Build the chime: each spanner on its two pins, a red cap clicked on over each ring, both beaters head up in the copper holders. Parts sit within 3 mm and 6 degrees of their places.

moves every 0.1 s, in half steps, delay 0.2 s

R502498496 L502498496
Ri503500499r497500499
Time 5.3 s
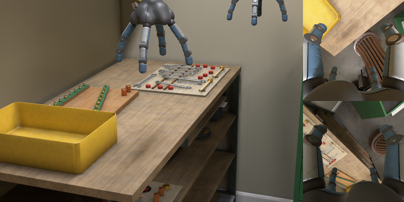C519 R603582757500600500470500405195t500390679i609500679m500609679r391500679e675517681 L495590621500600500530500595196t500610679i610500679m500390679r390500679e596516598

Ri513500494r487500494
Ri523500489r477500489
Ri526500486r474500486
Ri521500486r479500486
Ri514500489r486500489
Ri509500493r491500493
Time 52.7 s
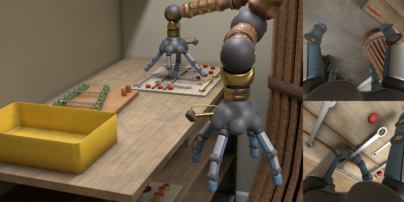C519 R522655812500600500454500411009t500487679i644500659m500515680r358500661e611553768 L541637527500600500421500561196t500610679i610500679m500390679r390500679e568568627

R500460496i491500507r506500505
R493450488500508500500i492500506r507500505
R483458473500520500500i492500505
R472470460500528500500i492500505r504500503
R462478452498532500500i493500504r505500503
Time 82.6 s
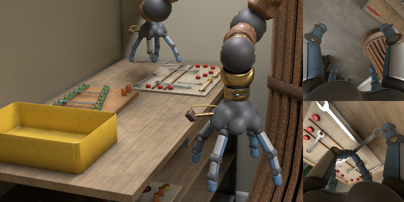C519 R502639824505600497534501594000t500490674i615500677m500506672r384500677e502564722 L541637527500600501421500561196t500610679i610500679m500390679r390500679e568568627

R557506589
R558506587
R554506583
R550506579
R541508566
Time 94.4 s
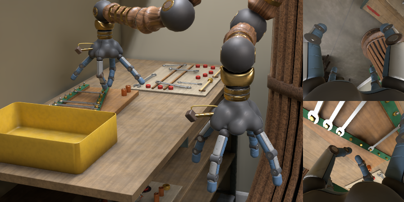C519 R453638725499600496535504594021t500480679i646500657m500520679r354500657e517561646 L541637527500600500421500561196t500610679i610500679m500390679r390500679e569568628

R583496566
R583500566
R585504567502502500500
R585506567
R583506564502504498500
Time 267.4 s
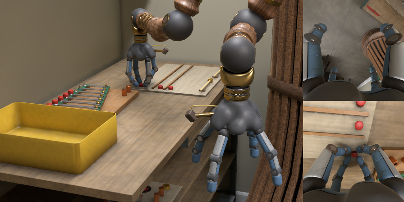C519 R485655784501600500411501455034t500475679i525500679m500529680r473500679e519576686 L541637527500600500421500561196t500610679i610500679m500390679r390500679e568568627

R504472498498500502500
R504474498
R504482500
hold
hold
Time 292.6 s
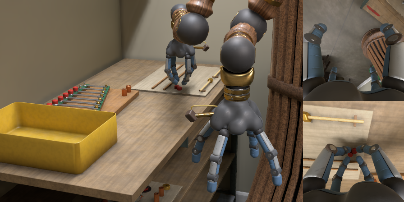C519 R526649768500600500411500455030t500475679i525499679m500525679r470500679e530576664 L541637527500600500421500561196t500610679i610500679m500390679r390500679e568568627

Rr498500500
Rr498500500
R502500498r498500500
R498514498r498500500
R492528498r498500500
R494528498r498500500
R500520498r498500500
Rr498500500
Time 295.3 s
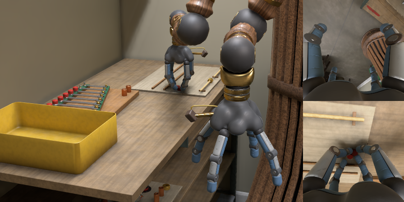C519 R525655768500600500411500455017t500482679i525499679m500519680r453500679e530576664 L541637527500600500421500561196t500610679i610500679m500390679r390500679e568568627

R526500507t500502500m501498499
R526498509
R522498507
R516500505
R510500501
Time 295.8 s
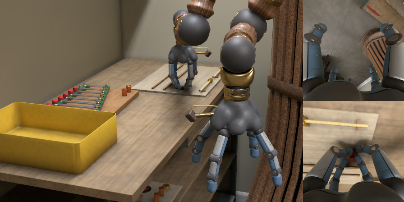C519 R530655769500600500411500455016t500483680i525499679m500518680r453500679e531577666 L541637527500600500421500561196t500610679i610500679m500390679r390500679e568568627

hold
hold
hold
R502502500i494501499m500498499r505500500
R502506500
Ri499500499r505500500
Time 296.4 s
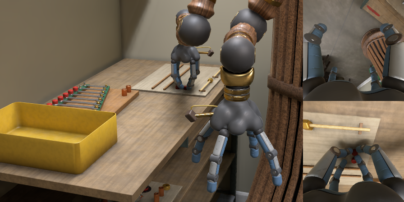C519 R532655770500600500411500455016t500483680i525499679m500519680r453500679e531577667 L541637527500600500421500561196t500610679i610500679m500390679r390500679e568568627

Ri500500499r505500500
Rr505500500
Rr505500500
Rr505500500
Rr505500500
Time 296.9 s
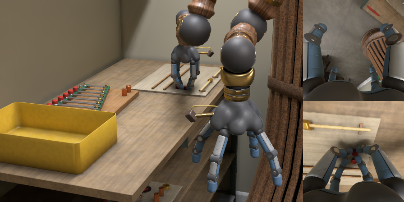C519 R532655770500600500411500455016t500483680i525500679m500519680r460500679e531577667 L541637527500600500421500561196t500610679i610500679m500390679r390500679e568568627

Rr505500500
Rr505500500
Rr505500500
Rr505500500
Rr505500500
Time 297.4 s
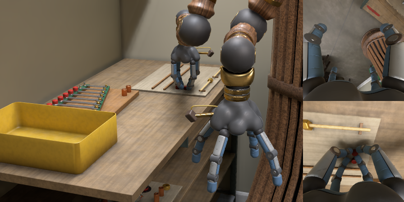C519 R532655770500600500411500455016t500483680i525500679m500519680r467500679e531577667 L541637527500600500421500561196t500610679i610500679m500390679r390500679e568568627

Rr505500500
Rr506500500
Rr506500500
Rr506500500
Rr506500499
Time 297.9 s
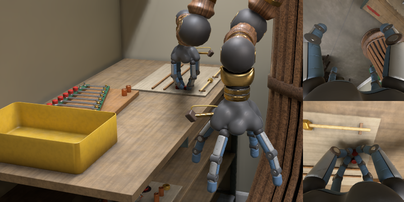C519 R532655770500600500411500455016t500483680i525500679m500519680r475500679e531577667 L541637527500600500421500561196t500610679i610500679m500390679r390500679e568568627

R502498500r506500499
Rr506500500
Rr505500500
Rr505500500
Rr506500500
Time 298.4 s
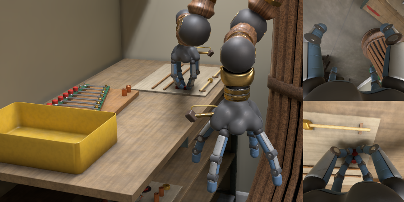C519 R532655770500600500411500455016t500483680i525500679m500519680r483500679e531577667 L541637527500600500421500561196t500610679i610500679m500390679r390500679e568568627

Rr503500500
Rt500505498i495500498m500493497r504500497
Rr504500496
hold
Rt500503498i496500498m500495497r503500498
Rt500501499i499500499m500498499r501500500
Rt500499500i501500500m500501500r499500501
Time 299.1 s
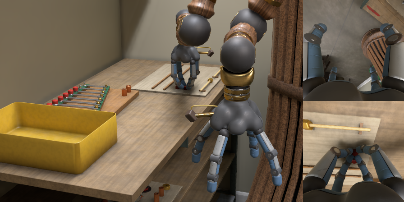C519 R532655770500600500411500455016t500483679i525500679m500519680r487500679e531577667 L541637527500600500421500561196t500610679i610500679m500390679r390500679e568568627

Rt500499500i502500500m500501500r499500500
Rt500498500i502500500m500502500r498500500
Rt500497500i503500500m500503500r497500500
Rt500493500i506500500m500506500r492500500
Ri504500500m500504500r491500500
Rt500497499i501500500
Ri497500500m500500499
R502498498i496500500
R502500496i495500500
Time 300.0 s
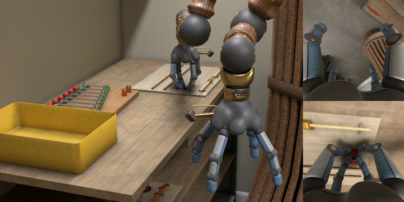C519 R532655770500600500411500455029t500476679i530500679m500524680r478500679e531577667 L541637527500600500421500561196t500610679i610500679m500390679r390500679e568568627

R504502494i496500500
R504500492i497500500
R504498492
hold
hold
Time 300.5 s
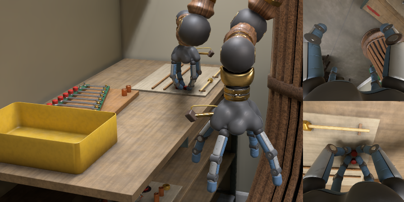C519 R532656769500600500411500455028t500476678i525500679m500524679r476500679e531577666 L541637527500600500421500561196t500610679i610500679m500390679r390500679e568568627

hold
Rt500504500i495500500m500496500r505500500
R502500500
Rt500504500i495500500m500495500r506500500
Rt500504500i494500499m500495500r506500499
Rt500504500m500495500r507500499
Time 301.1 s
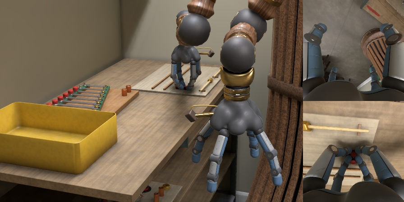C519 R532655769500600500411500455021t500480678i520500679m500521679r479500680e531577665 L541637527500600500421500561196t500610679i610500679m500390679r390500679e568568627

Rt500500499i498500499m500498499r504500498
Rt500503497i494500496m500494496r508500495
Rt500505496i490500494m500491494r511500493
Ri491500495r510500495
Rt500505498m500492496
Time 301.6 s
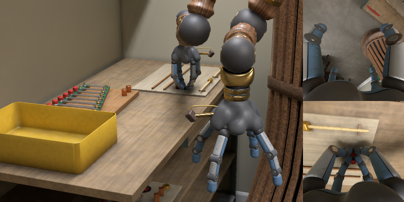C519 R532656769500600500411500455017t500481678i518500679m500518679r481500679e531577665 L541637527500600500421500561196t500610679i610500679m500390679r390500679e568568627

R502496498
R498478498
R486456497
R456450496
R426454494
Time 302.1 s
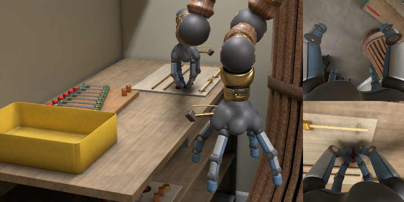C519 R531652769500600500411500455017t500482678i518499678m500518678r482500679e531576665 L541637527500600500421500561196t500610679i610500679m500390679r390500679e568568627

R408456493
R404458493
R402464493
R400470493
R398476493e467490512
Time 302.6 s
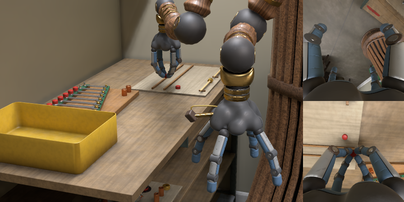C519 R508640767501600500411501455017t500482678i518499678m500518678r482500679e527575665 L541637527500600500421500561196t500610679i610500679m500390679r390500679e568568627

R396484493e461486512
R396490491e459484512
R394494490e455480512
R394496490e451476511
R396498491e449474513
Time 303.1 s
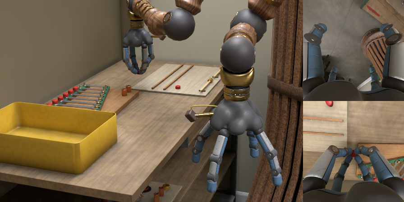C519 R479636765501600500411501455017t500482678i518499678m500518678r482500679e519572669 L541637527500600500421500561196t500610679i610500679m500390679r390500679e568568627

R396502491e449472513
R396504491e447468515
R396506491e447466519
R396508491e447464523
R400512491e449464525
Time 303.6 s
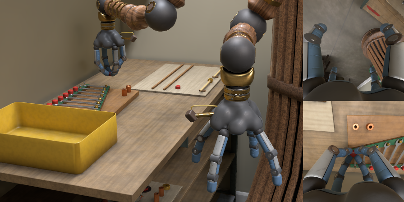C519 R449636763501600499411501455017t500482678i518499678m500518678r482500679e504565673 L541637527500600500421500561196t500610679i610500679m500390679r390500679e568568627

R406512491
R422514492
R440514493
R464514494500502504500
R482512495
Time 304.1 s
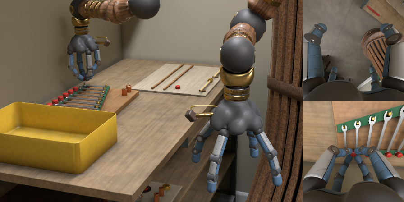C519 R424640761501600500411501455017t500482678i518499678m500518678r482500679e491555681 L541637527500600500421500561196t500610679i610500679m500390679r390500679e569568627

R496508496500500502500
hold
hold
hold
hold
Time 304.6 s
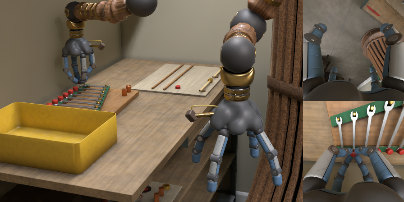C519 R420643760500600500410500456017t500482678i518499678m500518678r482500679e488554684 L541637527500600500421500561196t500610679i610500679m500390679r390500679e569568627

Ri492501496m499493496r509499495
hold
hold
hold
hold
R500504498
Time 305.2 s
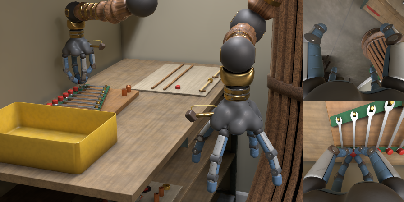C519 R420643760500600500410500456017t500482678i518500678m500518678r482500679e489554684 L541637527500600500421500561196t500610679i610500679m500390679r390500679e569568627

R498510496
R500510498
R502508500
hold
R502500498
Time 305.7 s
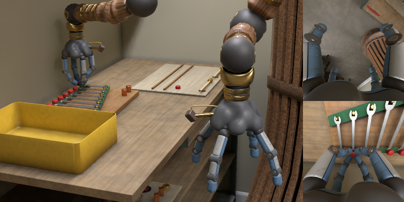C519 R419645760500600500410500456017t500482678i518500678m500518678r482500679e489554685 L541637527500600500421500561196t500610679i610500679m500390679r390500679e569568627

R502498498
hold
R502498500t500507496i489500495m500491496r511500495
R502508498t500512493i482500490m500484491r518500490
R502516498t500515491i478500487m500480488r523500487e496498506
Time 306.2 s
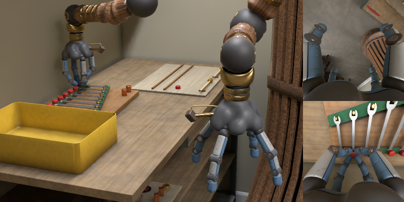C519 R419646760500600500410500456017t500482678i518500678m500518678r482500679e489554685 L541637527500600500421500561196t500610679i610500679m500390679r390500679e569568627

R504522500m500479488e496498508
R504528498i477500486r522500487
R502528500m500479487r523500486
R502522500
R502508500
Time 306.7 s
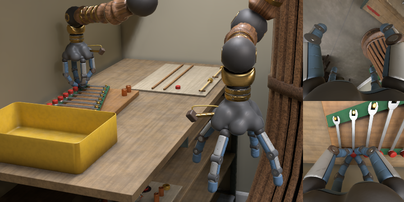C519 R419648760500600500410500456015t500482677i517500678m500517677r483500678e488554686 L542637527500600501421500561196t500610679i610500679m500390679r390500679e569568627

R502494500
R502492500
hold
hold
hold
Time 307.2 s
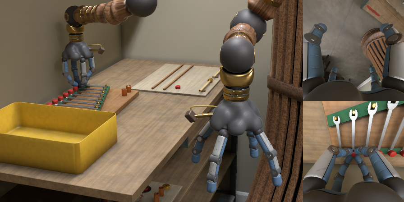C519 R419647760500600499410500456015t500482677i518499678m501517677r483500678e488554685 L541637527500600500421500561196t500610679i610500679m500390679r390500679e568568627

R502494498t500510495i482501490m499484491r517500490
Rt500503498i494500497m500495497r506500497
Rt500499500i501500500m500501500r499500500
R504490500t500499500i501500500m500501500r499500500
R512474501t500499499i501500499m500502499r499500499
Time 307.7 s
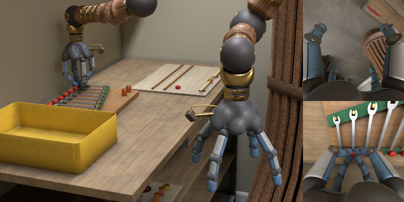C519 R419647760500600500410500456016t500482678i518499679m500517678r482500679e488554685 L541637528500600500421500561196t500610679i610500679m500390679r390500679e568568627

R526458501t500498499i502500499r498500499
R562464505t500496500i505500500m500504500r495500500e522514471
R594476509t500496502m500505502r495500501e538528466
R608482512i504501501r496500501e548536470
R612486512t500498501m500503501e551536475
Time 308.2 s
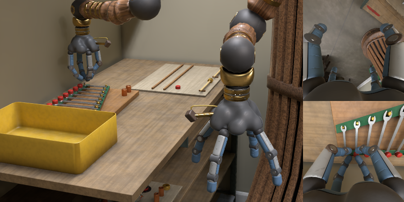C519 R428640761500600500410500456023t500478677i522499678m500521677r479500678e491556680 L541637527500600500421500561196t500610679i610500679m500390679r390500679e569568627

R614490512e553534481
R614492512e553534485
R614494512e553532487
R614496512e551530489
R616500512e551528491
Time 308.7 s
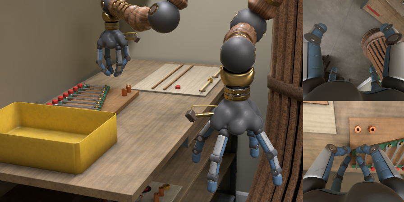C519 R458636765499600500410499456029t500476679i524500679m500524678r476500679e507566673 L541637527500600500421500561196t500610679i610500679m500390679r390500679e569568627

R616502510e548524493
R614506510e544520492
R614510512e540518492
R614514512e534514494
R612518512e530512496
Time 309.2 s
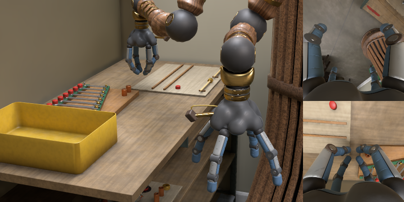C519 R489637768499600500410499456029t500476679i524500679m500524678r476500679e521573669 L541637527500600500421500561196t500610679i610500679m500390679r390500679e569568627

R606522512e524510495
R598524509
R582524506500500498500
R562526505
R538524504
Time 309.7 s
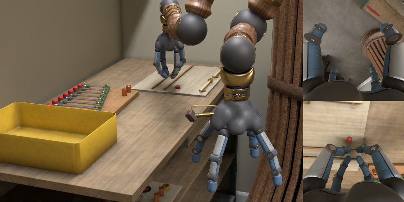C519 R517643771499600500410499456029t500476679i525500679m500524678r476500679e529577668 L541637527500600500421500561196t500610679i610500679m500390679r390500679e568568627

R520518501
R510510501
R504502500
hold
hold
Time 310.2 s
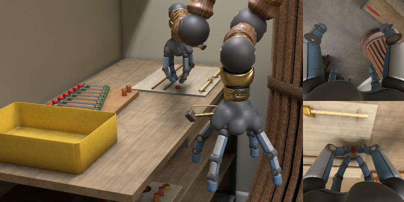C519 R524648772500600500410500456029t500476679i525500679m500524678r476500679e531577668 L541637527500600500421500561196t500610679i610500679m500390679r390500679e568568627

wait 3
R500516500
R500532500
R500532500
R502522500
R502510498
